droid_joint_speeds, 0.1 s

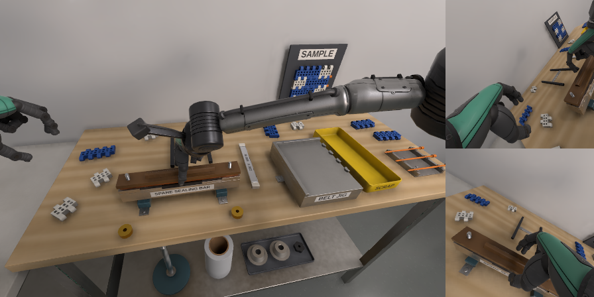R joints 113 31 -111 110 59 -59 96, 518 3 937, -1 20 -98, 100 -1 -1, 49, tips 15 15 124, 23 79 125, 6 79 125, -10 40 66, -21 39 60. L joints 132 85 -119 116 94 -36 1, 533 271 1048, 30 -18 -94, -81 47 -35, 50, tips 15 -14 124, 24 -79 125, 6 -80 126, -10 -40 66, -21 -39 59. Torso joints 237. Base. Head -12 31. Camera 147 -18 1300, 76 -17 -63, -20 -98 3

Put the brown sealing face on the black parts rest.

[-0.04, 0.00, -0.01, -0.02, -0.04, 0.02, 0.01, 0.57, 0.000, 0.011, 0.000, 0.000, -0.012, 0.000, 0.000, -0.018, 0.001, 0.000, 0.000, 0.000, 0.000, 0.000, 0.000, 0.00, 0.00, 0.00, -0.01, 0.01, 0.00, -0.01, 0.48, 0.000, 0.000, 0.000, 0.000, 0.000, 0.000, 0.000, 0.000, 0.000, 0.000, 0.000, 0.000, 0.000, 0.000, 0.000, 0.000, 0.000, 0.000, 0.00, 0.00, 0.00]
